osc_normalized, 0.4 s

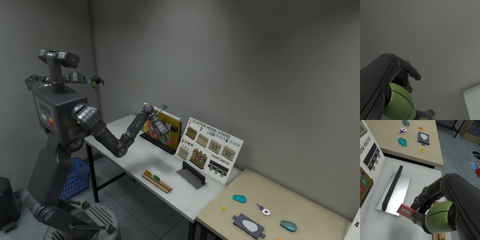R 454 -390 983, 28 -14 -95, -30 -95 6, 0, tips 15 41 124, 23 54 125, 6 53 125, -10 42 56, -22 42 51. L 474 328 1123, 50 7 -86, -86 -12 -50, 38, tips 15 -10 124, 15 -83 126, 6 -44 74, -10 -41 66, -21 -39 59. Base. Camera -525 -1249 1829, 69 55 -47, 64 -77 5

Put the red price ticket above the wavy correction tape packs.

[0.289, 0.349, 0.255, -0.058, 0.054, 0.667, 1.00, 0.000, 0.000, 0.000, 0.000, 0.000, 0.000, 0.000, 0.000, 0.000, 0.000, 0.000, 0.000, 0.000, 0.000, 0.000, 0.000, 0.000, 0.000, 0.000, 0.000, 0.000, 0.21, 0.000, 0.000, 0.000, 0.000, 0.000, 0.000, 0.000, 0.000, 0.000, 0.000, 0.000, 0.000, 0.000, 0.000, 0.000, 0.000, 0.000, 0.000]
